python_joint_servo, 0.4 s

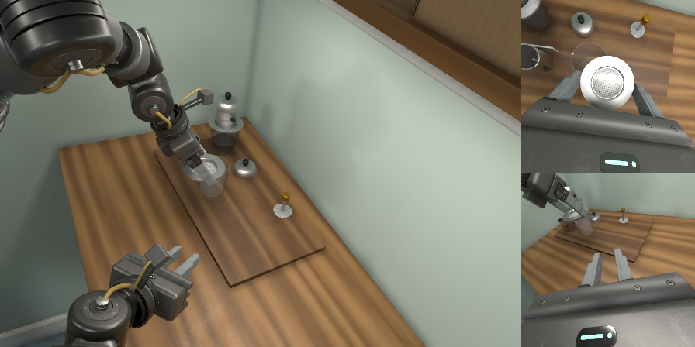R joints 76 8 -77 110 -34 -30 -89, 475 199 138, 27 89 -36, 96 -29 0, 24. L joints 136 -16 120 136 47 -8 5, 447 439 140, 41 25 -88, 52 -85 0, 91. Torso joints 648. Camera 587 -217 710, -2 76 -65, 98 13 13
right.servo_j([1.321, 0.147, -1.351, 1.915, -0.586, -0.518, -1.561])
right.gripper.move(0.024)
left.servo_j([2.366, -0.284, 2.090, 2.379, 0.813, -0.147, 0.090])
left.gripper.move(0.091)
torso.move(0.648)

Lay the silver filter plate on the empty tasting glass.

right.servo_j([1.321, 0.146, -1.351, 1.914, -0.586, -0.518, -1.561])
left.servo_j([2.331, -0.190, 2.068, 2.310, 0.817, -0.153, 0.053])
left.gripper.move(0.081)
